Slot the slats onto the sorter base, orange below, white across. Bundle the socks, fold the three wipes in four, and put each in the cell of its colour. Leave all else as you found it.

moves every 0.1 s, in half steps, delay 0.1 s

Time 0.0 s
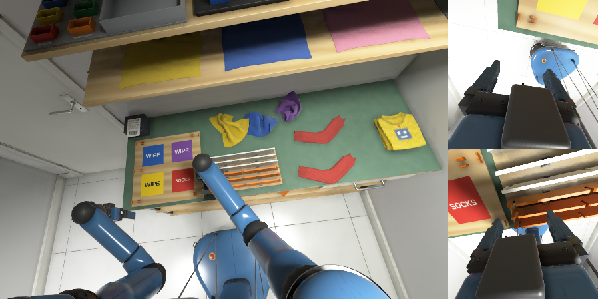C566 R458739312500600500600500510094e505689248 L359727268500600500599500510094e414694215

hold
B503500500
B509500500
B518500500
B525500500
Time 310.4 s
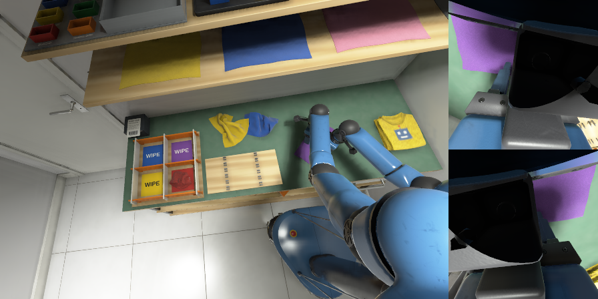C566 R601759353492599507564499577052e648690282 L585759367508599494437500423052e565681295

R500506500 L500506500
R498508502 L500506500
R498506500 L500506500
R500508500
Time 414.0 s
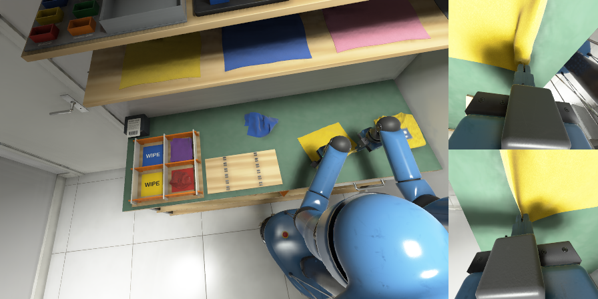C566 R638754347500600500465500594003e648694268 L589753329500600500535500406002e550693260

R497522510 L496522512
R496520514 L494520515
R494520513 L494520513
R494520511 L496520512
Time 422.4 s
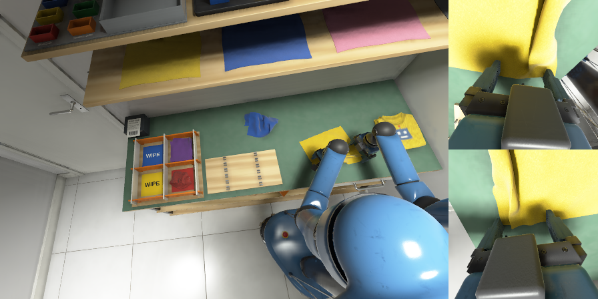C566 R639760344501600499467502595092e648694266 L591760328501600498540498408093e550693261

hold
R499470504496500499490 L495470503498500498489
R495438517498498500490 L490438513498502500467
R486432542502496500468 L477432533502506500500
R481448556504496501500 L469448544504508501500
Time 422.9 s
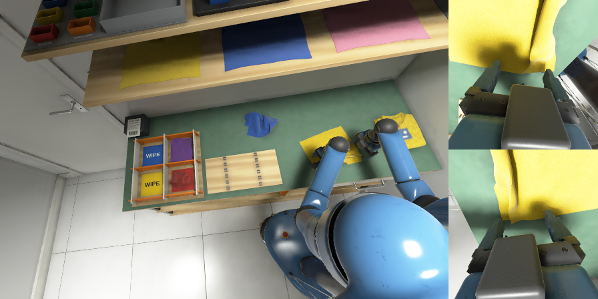C566 R638752347501600499467502594076e647694270 L590751330501600498538498408089e550693262

R486470540 L477472531502506502500
hold
R500500500
hold
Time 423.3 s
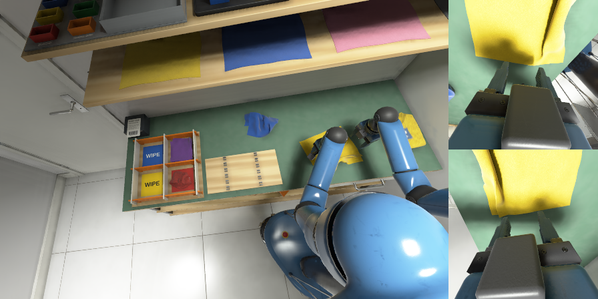C566 R636746354501600500465500594060e646693275 L586746335500600500535500406060e550693264

hold
hold
hold
R498518500500500500497 L500518502500500500497
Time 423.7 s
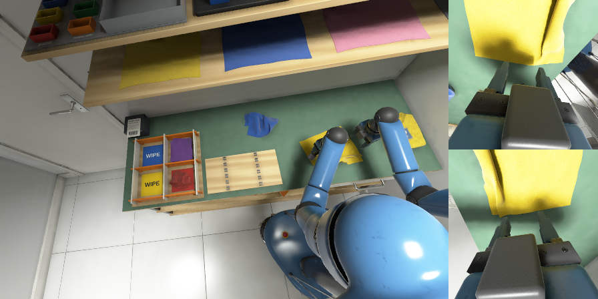C566 R636746354501600500465500594060e646693275 L586746335500600500535500406060e551693264

R496536499 L498536502
R496542497500502502500 L498542502
R496540497502502502495 L498540502
R498540498502502500500 L500540502500500500494
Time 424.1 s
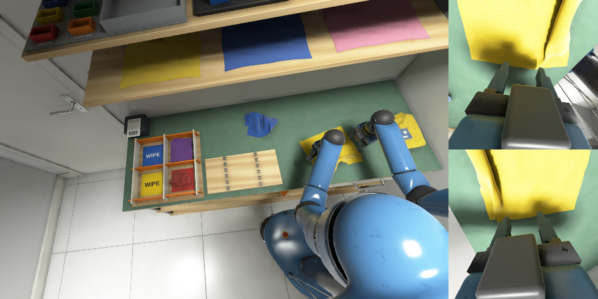C566 R635755354500600500466500594052e646693275 L585755336500600500535500406057e551693264

R498538498 L500538500
R498524500 L500524500
hold
R500500500500500500500
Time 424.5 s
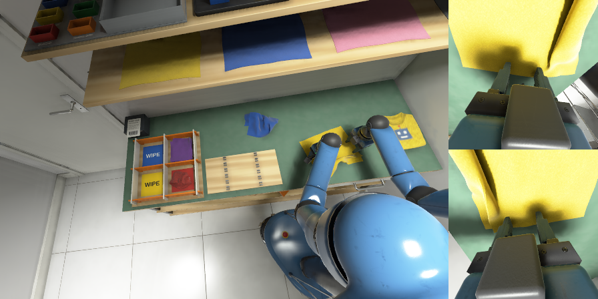C566 R635760353500600500467500594052e646693275 L585760336500600500535500406052e551692265

hold
hold
R500502500 L500502500
R500504500 L500504500
R500506500
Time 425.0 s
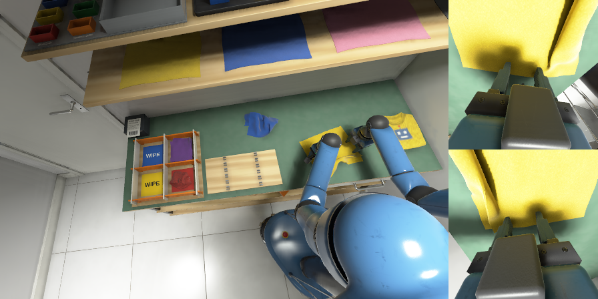C566 R635760353500600500467500594052e646693275 L585760336500600500535500406052e551692265

L498504500
L500506500
R500506500500500500496 L500506500500500500496
hold
hold
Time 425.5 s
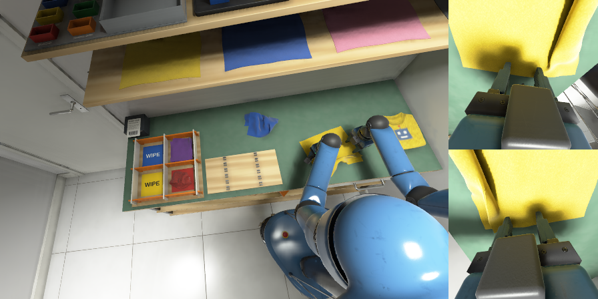C566 R635760353500600500467500594052e646693275 L585760336500600500535500406052e551692265

R500508500
hold
R500506500
R500506500500500500495 L498506500500500500495
hold
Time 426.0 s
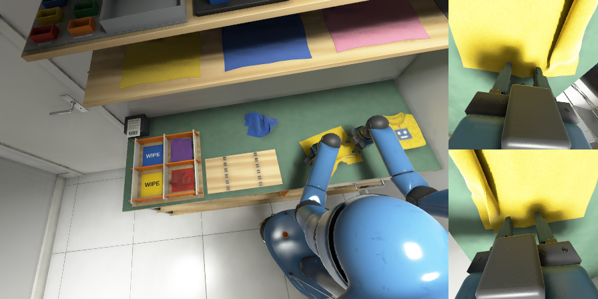C566 R635760353500600500467500594044e646693275 L585760336500600500535500406044e551692265

R500506500500500500495 L498506500500500500496
hold
R500506500500500502496 L498506500500500500495
hold
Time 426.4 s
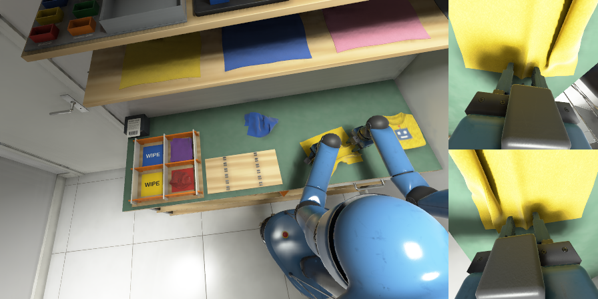C566 R635760353500600500467500594036e646693275 L585760336500600500535500406036e551692264

R500508502500500500495 L500506500500500500496
hold
R500506500500500500495 L500504500500500500495
L500506500
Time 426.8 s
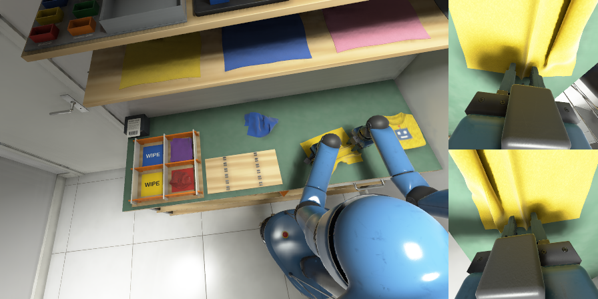C566 R635760353500600500467500594028e646693275 L585760336500600501535500406028e551693264

R500506500500500500496 L500506502500500500496
hold
R500508500500500500495 L498506502500500500495
hold
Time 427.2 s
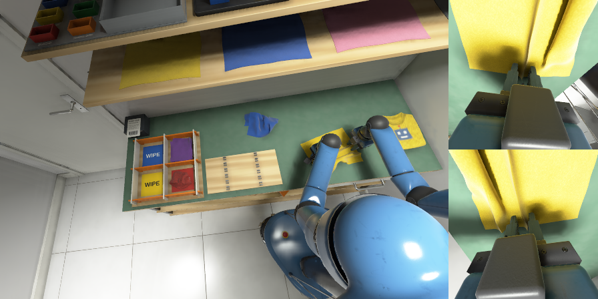C566 R635760353501600501467500594020e646693275 L585760336500600501535500406020e551692264

R500508502500500500495 L500506500500500500496
hold
R500506502500500502492 L498506502498500500492
R500506502500500502492 L498506502498500500492
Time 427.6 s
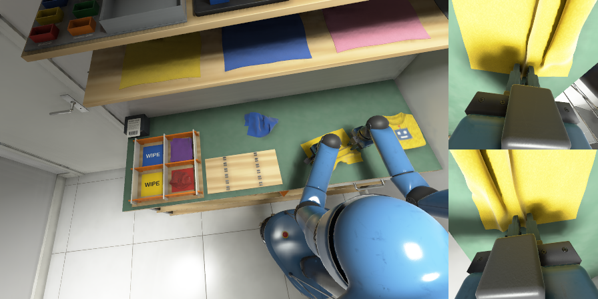C566 R635760353500600501467499594008e646693275 L585760336501600500535500406008e551692264

R500508500 L500506500500500502495
L500506500
hold
hold
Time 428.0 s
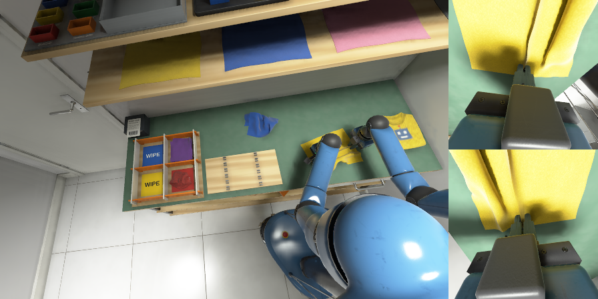C566 R635760353500600501467499594008e646693275 L585760336500600500535500406003e551692265

R500506500
hold
hold
R500508500
hold
L500508500
R500506500
L500506500
R500508500
hold
hold
hold
R500506500
hold
hold
R500508500
hold
hold
L500508500
R500506500
L500506500
R500508500
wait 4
R500506500
hold
hold
R500508500
hold
L500508500
hold
L500506500
R500506500
hold
R500508500
hold
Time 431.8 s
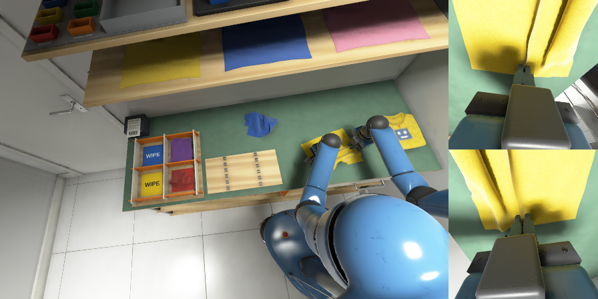C566 R635760353500600501467499594008e646693275 L585760336500600500535500406003e551692265

hold
hold
R500506500 L500508500
hold
R500508500 L500506500
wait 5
R500502500 L500502500
R500500500 L500500500
R500500500500500500495
hold
hold
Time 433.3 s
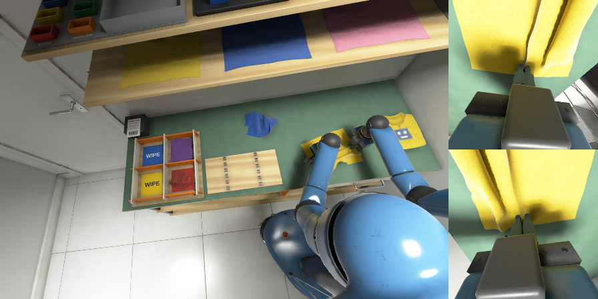C566 R635760354500600501467500594007e646693275 L585760336500600500535500406003e551693265

L500500500
hold
hold
R497492504500498500500 L498492500500498500500
R495482507500496500500 L496482501502496500500
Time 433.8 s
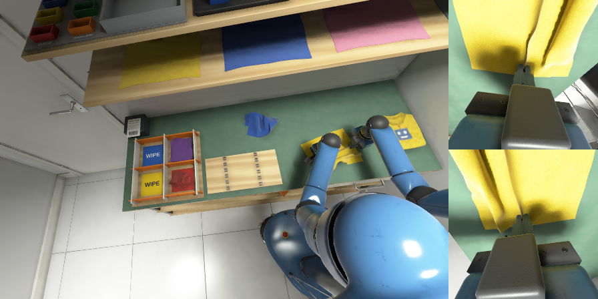C566 R634759354500600500466500594003e646693275 L585759336500600500536500407003e551693264

R490472513502494500500 L493472503504496501500
R485464518504492503500 L491464507504494501500
R480456523506490503500 L487456508504492503500
R478454527504490503500 L484452510504492503500
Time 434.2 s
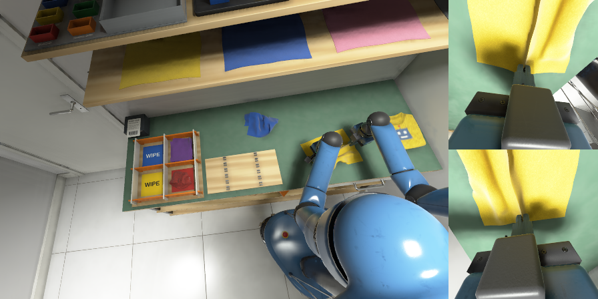C566 R631752358499600503461497592003e646692277 L583752337499600503540503408003e550693263

R475454531504490503500 L482454511504490503500
R471458534506488503500 L480460511504488503500
R466464535506486503500 L480466513506486503500
R464468537506484503500 L478468515506486503500
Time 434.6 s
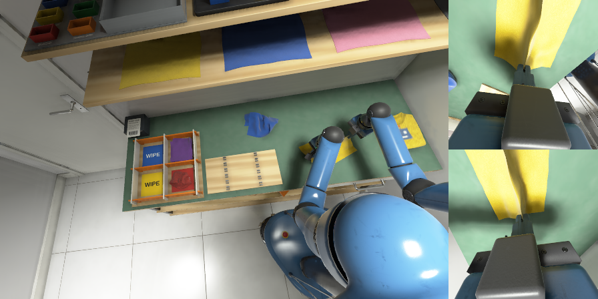C566 R626743364497600506454493589003e643691283 L579743339497600506546506412003e549693263

R464470537506484503500 L477470517506486503500
R462472539506486503500 L477472517505484505500
R461474541506486503500 L475474516503484505500
R461474541506486503500 L475476518504486503500
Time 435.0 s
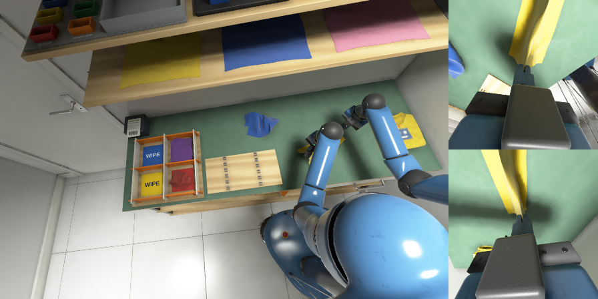C566 R618737372494599509444489582003e640688291 L574737343494599509556511418003e549693265

R460476538503484505500 L475478518504486503500
R458480538503484505500 L475480518505486505500
R456484540506486503500 L475484518505486505500
R454486539506486503500 L475486518504484503500
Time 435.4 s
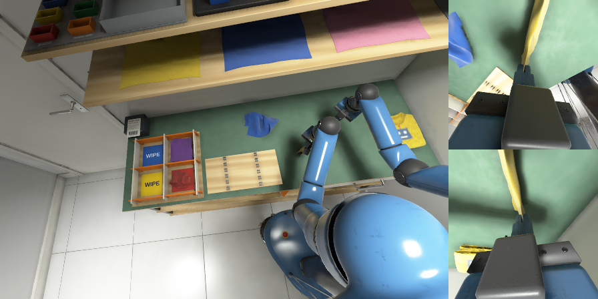C566 R608732381490599511435485575003e636683299 L569732347490599512564515425003e549692267

R456486540503486505500 L473488520504484503500
R456488538503486505500 L473490520503486505500
R460490534504486503500 L477490517503488505500
R465492529504488503500 L480490515504488503500
